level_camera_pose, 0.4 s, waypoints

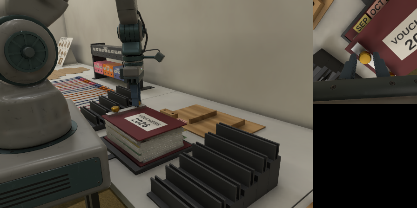R -78 244 792, 0 100 0, -10 0 -100, 33. Base. Camera 364, -1 31 95, 100 5 0
R481561448500600500490500400033 B500500500

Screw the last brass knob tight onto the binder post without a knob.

R481561448500600500572500430033
